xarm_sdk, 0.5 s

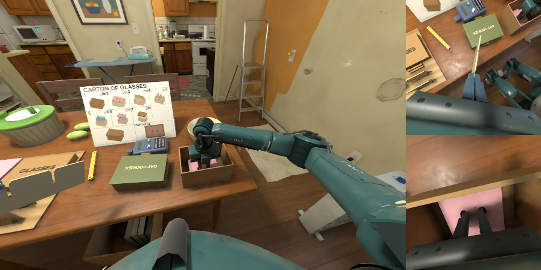R 463 -76 786, -1 -1 -100, 3 -100 1, 20. L 305 355 1031, 31 -26 -92, -65 -76 0, 2. Base. Head -9 40. Camera 113 -14 1266, 76 -12 -64, -16 -99 0
right.set_servo_cartesian([462.7, -76.3, 786.4, 179.6, 0.4, 1.8])
right.set_gripper_position(155)
left.set_servo_cartesian([305.3, 355.1, 1031.2, -179.9, -23.8, -40.5])
left.set_gripper_position(13)
base.move(0.0, 0.0, 0.0)
head.move(-9.4, 39.9)

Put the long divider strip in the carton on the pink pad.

right.set_servo_cartesian([462.3, -76.9, 776.5, 179.7, 0.2, 1.8])
right.set_gripper_position(135)
left.set_servo_cartesian([305.2, 355.1, 1031.3, -179.9, -23.8, -40.5])
left.set_gripper_position(2)
base.move(0.0, -0.2, 0.0)
